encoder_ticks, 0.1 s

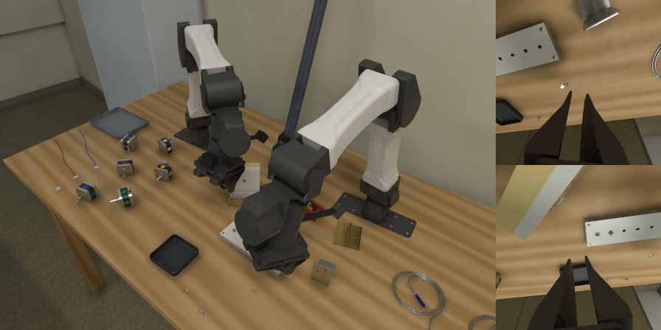R joints 52 23 77 72 101 52, 292 2 115, 23 -1 -97, 2 100 -1, 18. L joints 13 16 91 64 85 -20, 394 224 96, 14 -12 -98, 55 83 -3, 18. Camera 776 402 676, -64 -45 -62, -57 82 -1
2642,2307,2930,2867,3197,2645,18,2194,2228,3086,2773,3014,1820,18

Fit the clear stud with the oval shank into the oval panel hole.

2642,2301,2930,2874,3197,2645,18,2194,2228,3086,2773,3014,1820,18
